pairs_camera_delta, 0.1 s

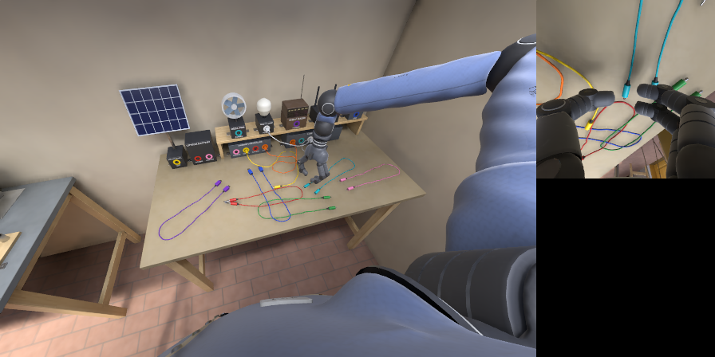R 204 -5 882, -8 78 63, 67 50 -54, 31, tips 0 -28 158, 15 26 160, -15 25 160. Base. Head -15 49. Camera 1567, 0 -65 -76

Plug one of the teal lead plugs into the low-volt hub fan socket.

position x=-2 y=+8 z=+3 rotation rx=+0.0 ry=-0.3 rz=-0.4 grip=+1 thumb thumb_x=+0 thumb_y=+0 thumb_z=+0 index index_x=+0 index_y=+0 index_z=+0 middle middle_x=+0 middle_y=+0 middle_z=+0
